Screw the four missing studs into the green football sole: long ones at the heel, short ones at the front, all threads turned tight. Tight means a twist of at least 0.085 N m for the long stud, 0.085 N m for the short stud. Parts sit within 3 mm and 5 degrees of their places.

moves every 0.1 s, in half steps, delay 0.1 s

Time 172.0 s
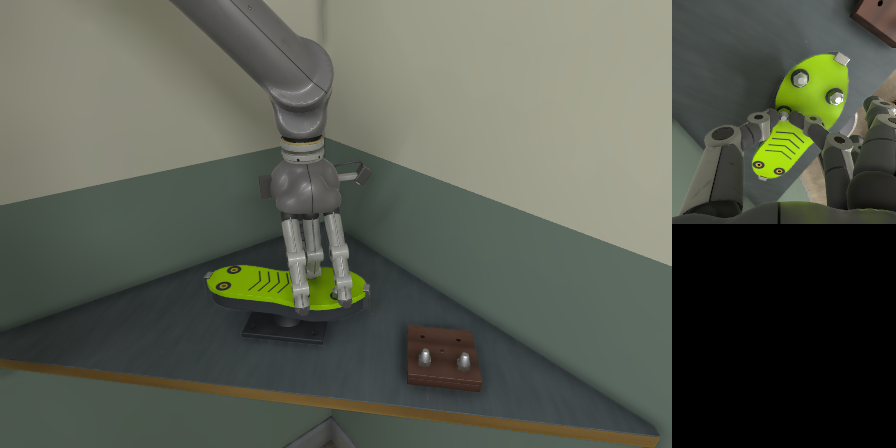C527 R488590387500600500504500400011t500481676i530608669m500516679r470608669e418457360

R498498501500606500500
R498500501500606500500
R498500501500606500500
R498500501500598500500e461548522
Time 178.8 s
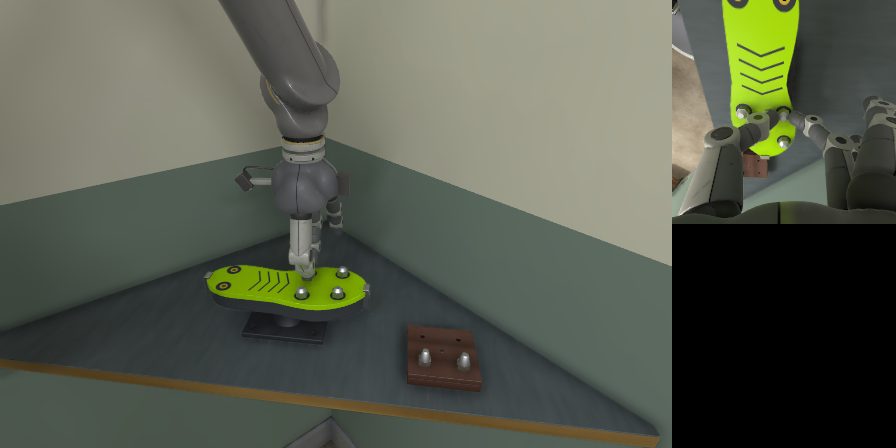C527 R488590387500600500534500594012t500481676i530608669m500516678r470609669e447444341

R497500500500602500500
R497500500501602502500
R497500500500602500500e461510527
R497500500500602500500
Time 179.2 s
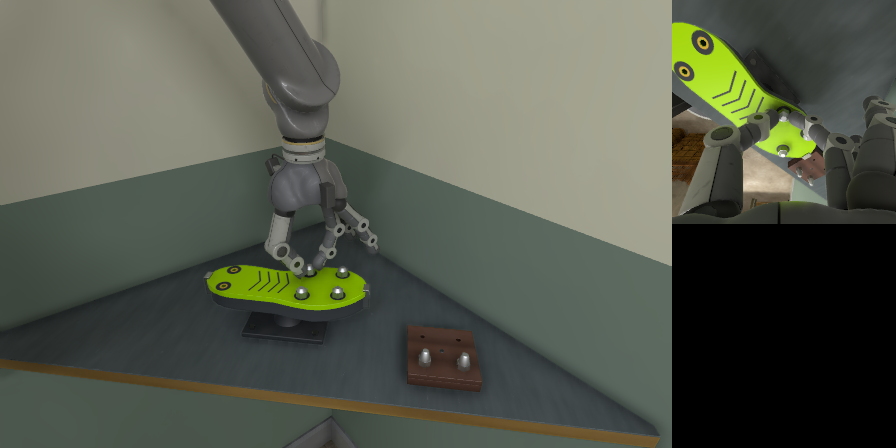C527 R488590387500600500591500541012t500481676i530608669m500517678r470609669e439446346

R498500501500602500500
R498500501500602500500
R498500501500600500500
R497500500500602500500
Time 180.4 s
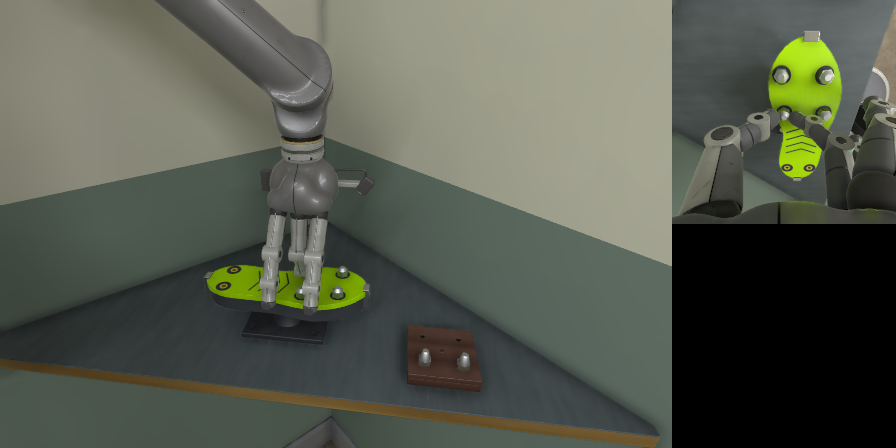C527 R488590387500600500461500408011t500482675i530608670m500517678r470608670e413462363

R500502500500600500500
R500502500500594500500
R500502500500558500500
hold
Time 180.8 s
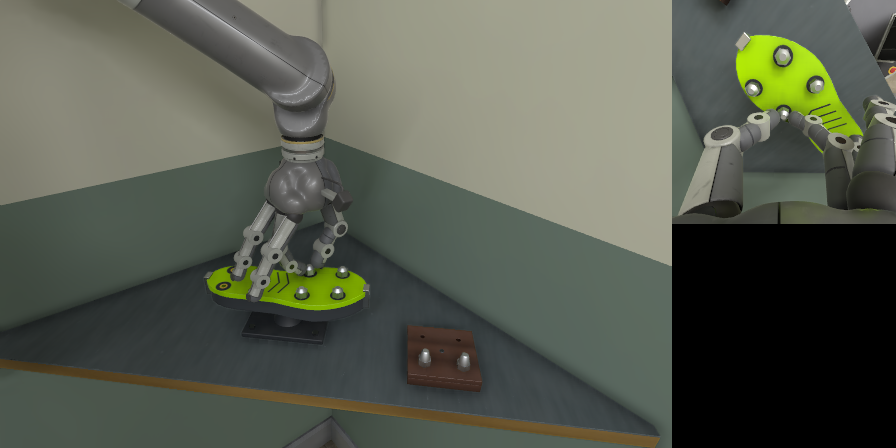C527 R488590387500600500413500450010t500482675i530608670m500516678r470608670e406469367

R500502500500502500500
hold
hold
R500502500500494500500m500497499
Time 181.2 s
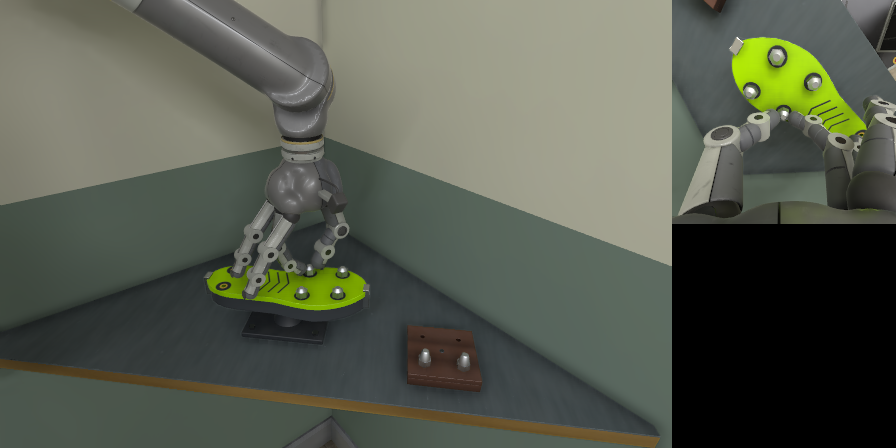C527 R488590387500600500413500451010t500482675i530608670m500516678r470608670e406469367

R500500500500490500500t500501500m500499500
R500500500500478500500t500499500m500501500
R500502500500464500500t500498500m500502500
R499500498500446500500t500496500m500503500
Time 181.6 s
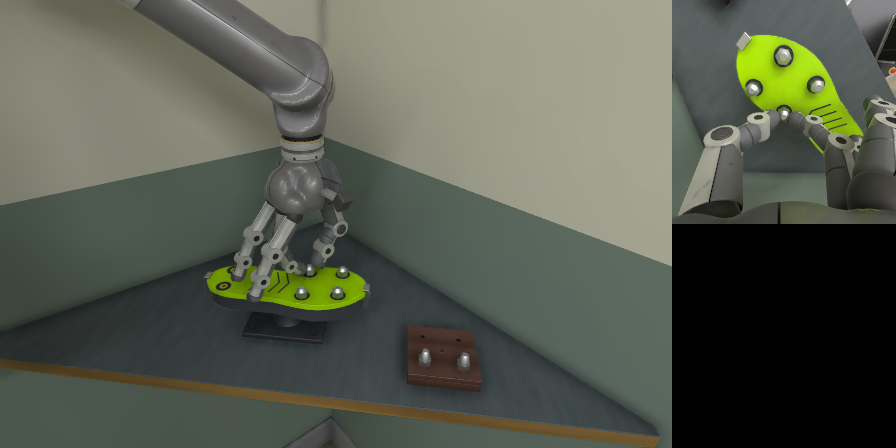C527 R488590387500600500422500437012t500481675i530608670m500517678r470608670e408467366

R500500497500428500500t500496500m500504500
R502500499500412500500
R502500499500402500500t500498500i500505497r500505497
R500498500500398500500t500498500i500510493m500502500r500511493e533468480
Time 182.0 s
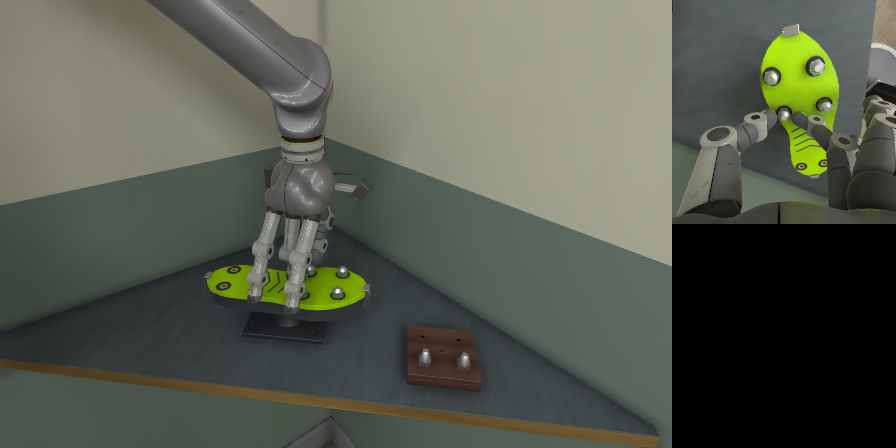C527 R488590387500600500477500403020t500477675i530609669m500521678r470609669e415460362

R500498500500398500500i500512491r500513491
R500500500500398500500i500510492r500510492
R502500499500398500500i500507494
R500498497500398500500i500504496r500504496
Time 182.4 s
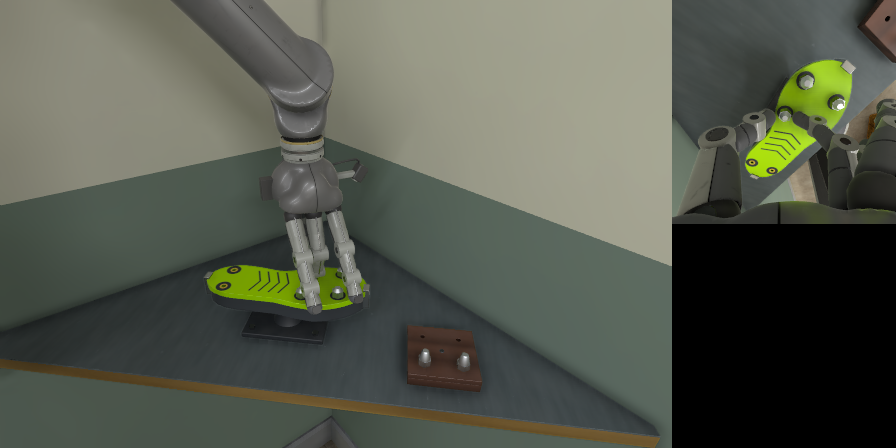C527 R488590387500600500554500416022t500476675i530622659m500522678r470621660e423453357

R499498498500398500500i500503498r500504496
R500498500500398500500r500505496
R500500500500398500500r500503497
R500500500500398500500r500503497
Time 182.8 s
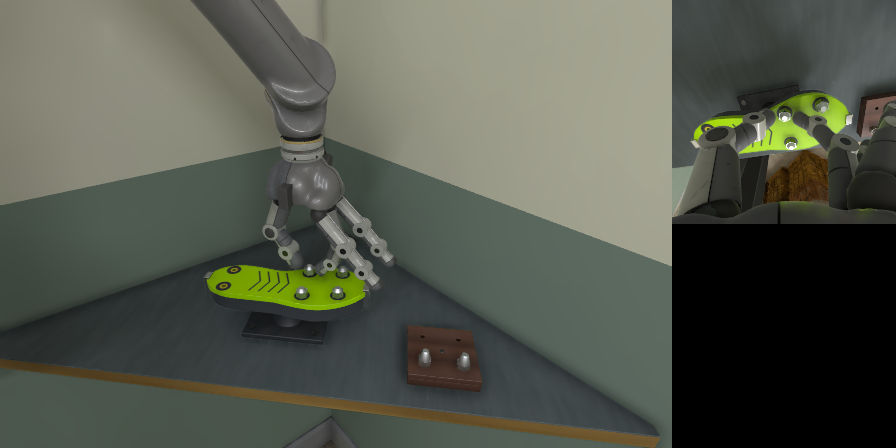C527 R488590387501600500598499481023t500476675i530625657m500522678r470623658e432448350

R500500500500398500500
R502500499498398501500
R502500499498398501500
R500500500501398502500
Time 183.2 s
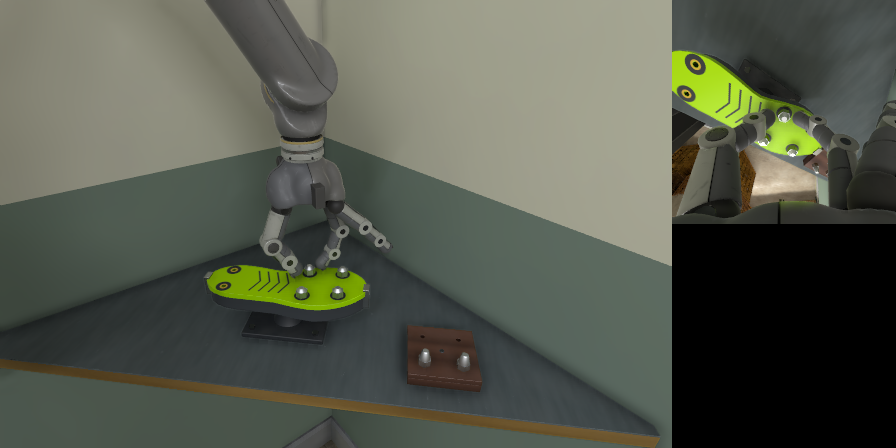C527 R488590387500600500582500557023t500476675i530625657m500522678r470624657e441445345

R500500500501398502500
R500500500500398500500e530496480
R500500500500398500500
R500500500500398500500
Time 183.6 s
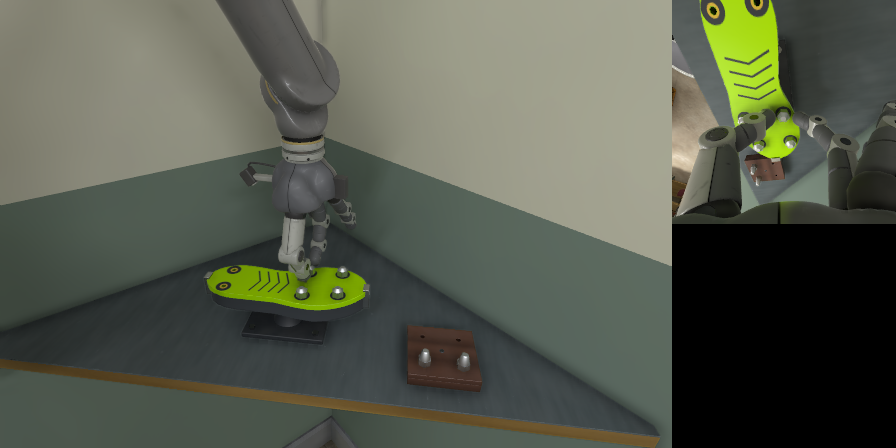C527 R488590387500600500516500599023t500476675i530625657m500522678r470625657e448444339

R502498499500398500500
R499500498500398500500
R499500498500398500500
R500500500500398500500
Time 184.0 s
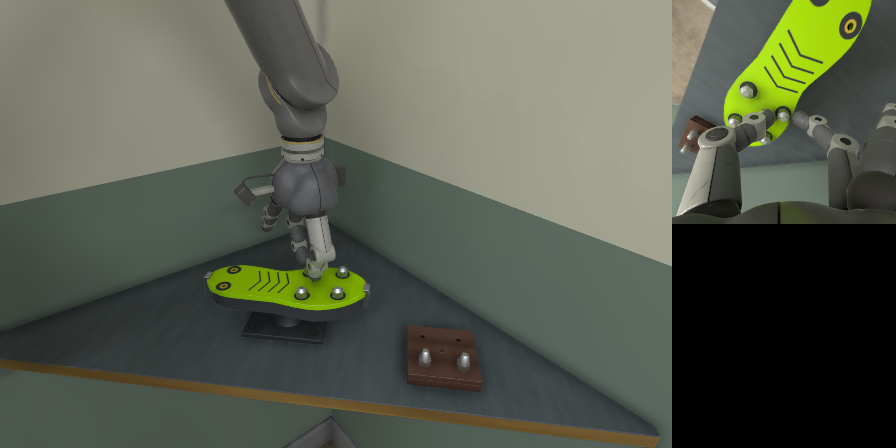C527 R488590387500600500440500580023t500476675i530625657m500522678r470625657e456444334

R500500500500398500500e527506482
R500500500500398500500
R500500500500398500500
R500500500500398500500
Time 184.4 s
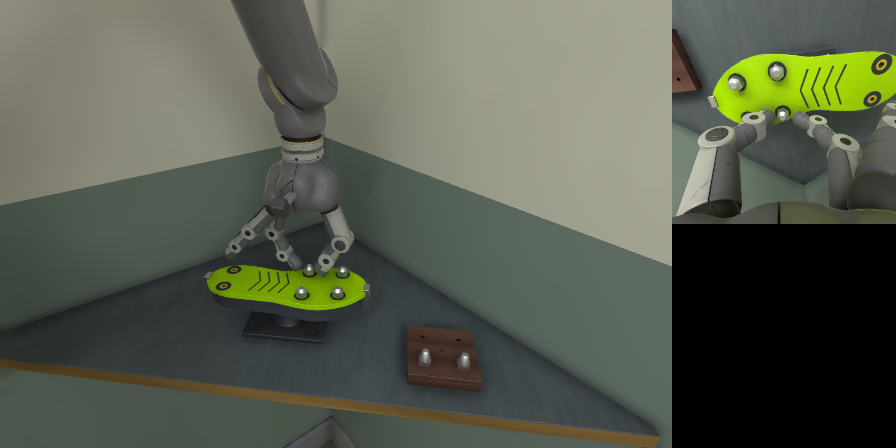C527 R488590387500600500401500512023t500476675i530625657m500522678r470625657e463445329

R500500500500396500500
R500500500500396500500
R499500498500406500500
R502500499500444500500
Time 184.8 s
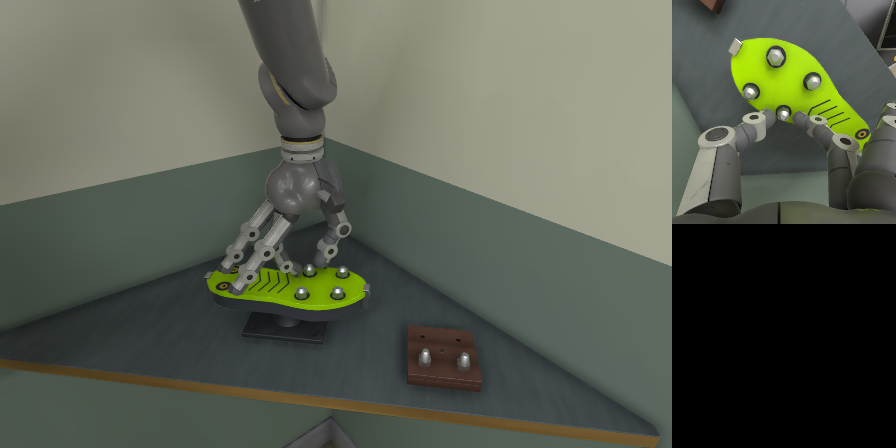C527 R488590387500600500421500439023t500476675i530625657m500522678r470625657e470447324

R500500500500482500500
hold
hold
R502500499500504500500t500503500m500497500
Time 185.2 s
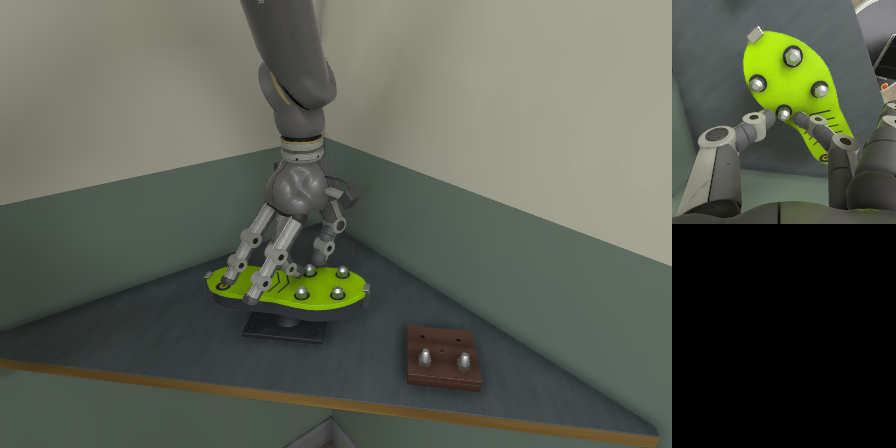C527 R488590387500600500426500432023t500476675i530625657m500522678r470625657e470447323

R502500499500506500500t500504500m500496500
R500500500500510500500m500496500
R500500500500518500500t500504500m500496500
R500500500500538500500t500504500m500496500
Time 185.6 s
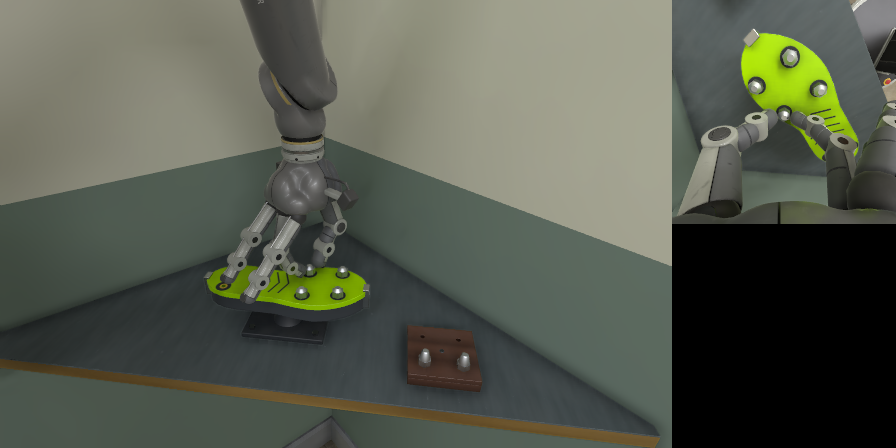C527 R488590387500600500421500439014t500480675i530625657m500518678r470625657e470447324

R498500501500562500500m500496500
R500500500500584500500t500499500m500499500e471492522
R500500500500598500500t500502499i500498502m500495498r500496503
R500500500500604500500i500495504r500493506
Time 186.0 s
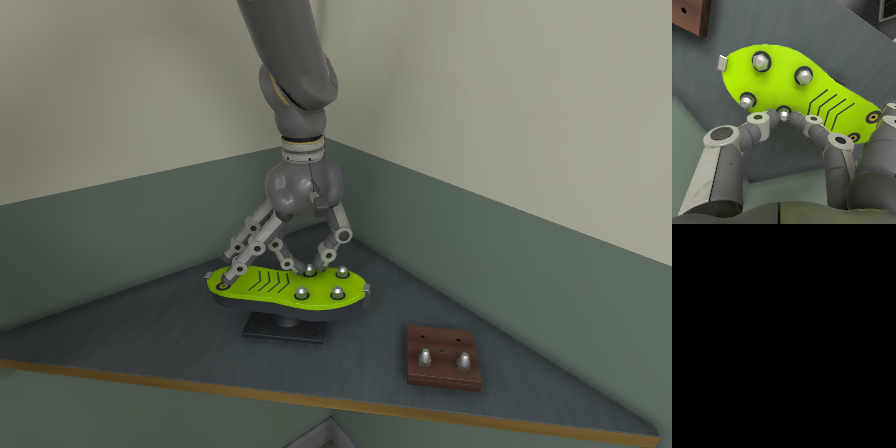C527 R488590387500600500400500496012t500481676i530624657m500516678r470623658e464446328

R500502500500604500500t500504499i500493506r500492506
R500500500500604500500i500494505r500493506
R500500500500604500500t500503499i500493505r500493505
R500500500500606500500t500503499r500493505
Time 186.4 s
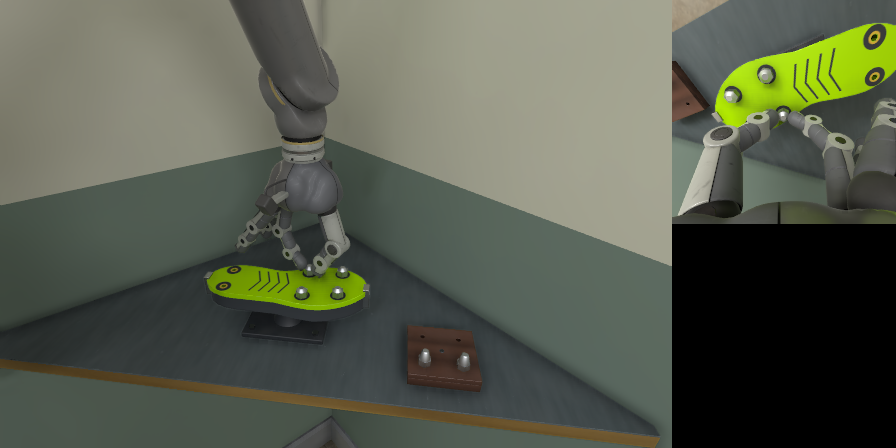C527 R488590387500600500429500570011t500481676i530616664m500516678r470615665e457444333

R499500498500606500500i500496503e463498528
R499500498500604500500i500495503r500496503
R499500498500604500500
R499500498500604500500
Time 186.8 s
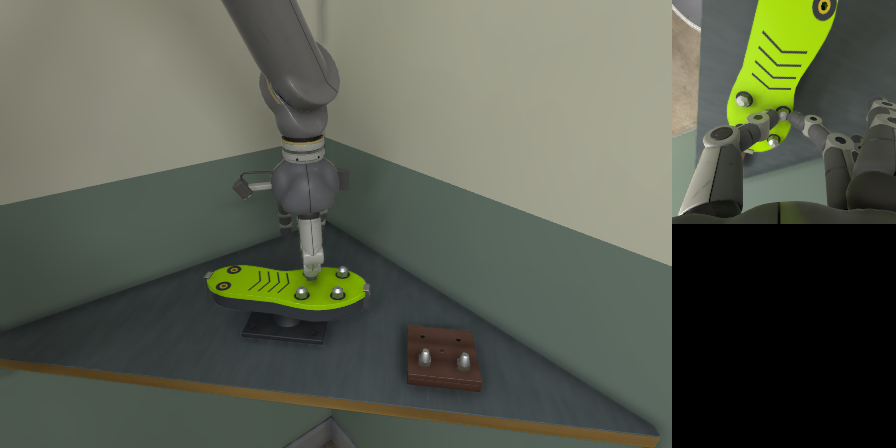C527 R488590387500600500503500600011t500481676i530609668m500516678r470609669e450444338

R497500500500604500500
R497500500500604500500
R497500500500606500500
R497500500500606500500
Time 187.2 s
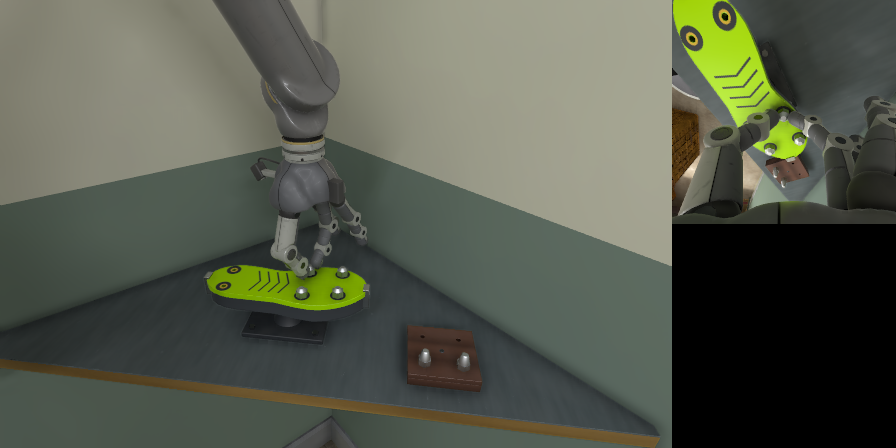C527 R488590387500600500575500566011t500481675i530609669m500516678r470608670e442445344

R497500500500604500500e459512529
R497500500500604500500
R497500500500604500500
R498502501500604500500i500499501
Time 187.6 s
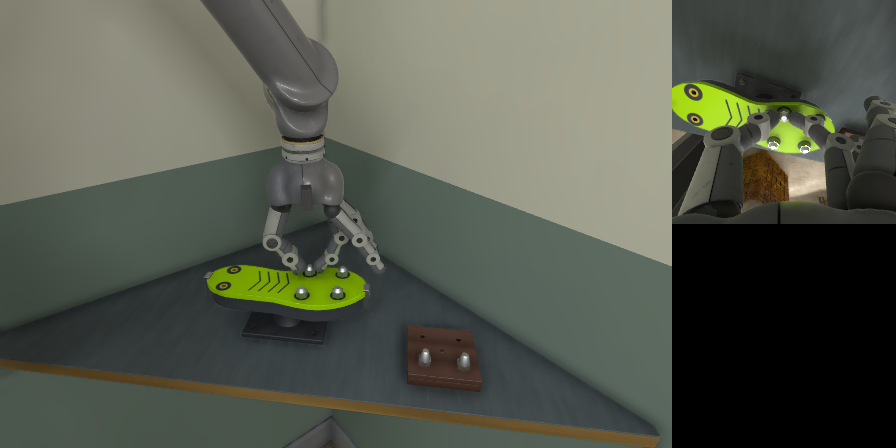C527 R488590387500600500599500490011t500482675i530609669m500516678r470608670e433448350

R498502501500604500500
R497500500500604500500
R497502500500606500500
R498502501500606500500e455530529
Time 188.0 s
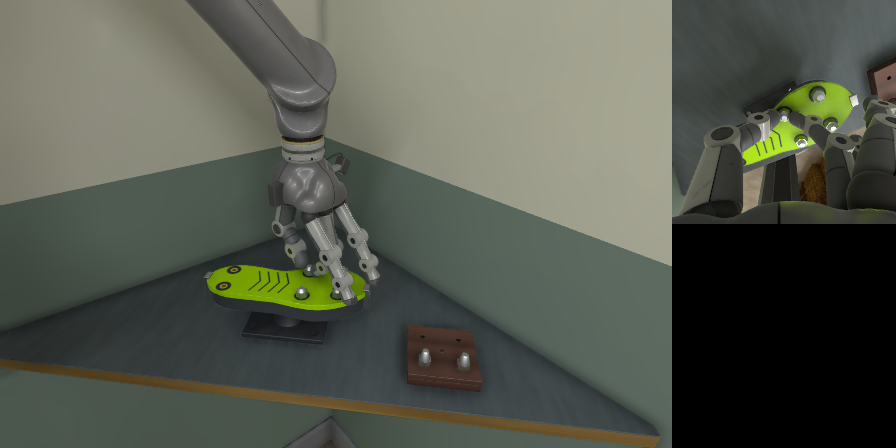C527 R488590387500600500560500420011t500482675i530608670m500517678r470608670e425452355

R498500501500604500500m500494498
R497500500500604500500
R497500500500604500500
R500500500500604500500
